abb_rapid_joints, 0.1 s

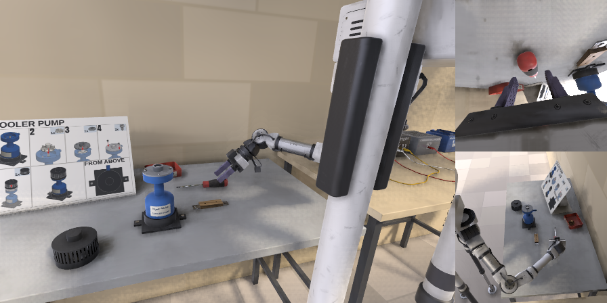R joints 61 61 -91 97 -82 60 -54, 761 95 46, 12 73 -67, -99 16 0, 56. Torso joints 687. Base. Camera -93 407 441, 88 -36 -31, -36 -93 4
MoveAbsJ [60.6,61.1,-90.7,97.5,-82.0,60.3,-53.6], vmax, fine, tool0;
g_MoveTo 55.7;
Set_torso [687.0];
Set_base [0.0,0.0,0.0];

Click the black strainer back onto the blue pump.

MoveAbsJ [59.9,64.1,-89.5,104.8,-84.3,60.6,-44.1], vmax, fine, tool0;
g_MoveTo 60.7;
Set_base [-0.1,0.0,0.0];
